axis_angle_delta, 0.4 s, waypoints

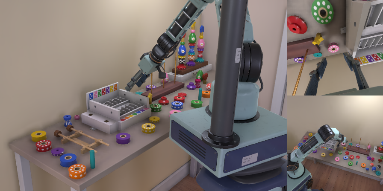R 666 -9 88, 56 26 -79, -43 90 -1, 68. Base. Camera -613 630 591, 82 -44 -36, -47 -88 1

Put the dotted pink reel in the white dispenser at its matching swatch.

position: 0.6 0.3 -5.6; rotation: 0.96 -0.26 0.10 0.5
base: 0.0 0.0 0.0
